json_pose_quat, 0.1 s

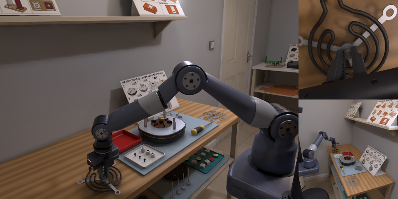R 529 444 36, 18 0 -98, -2 -100 0, 15. Base. Camera -108 803 571, 67 -67 -31, -72 -69 -5
{"arm": {"position": [0.529, 0.444, 0.036], "rotation": [0.000, -0.996, 0.010, -0.089], "gripper": 0.015}, "base": [0.000, 0.000, 0.000]}

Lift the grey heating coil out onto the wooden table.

{"arm": {"position": [0.529, 0.443, 0.036], "rotation": [0.000, -0.996, 0.010, -0.088], "gripper": 0.028}}
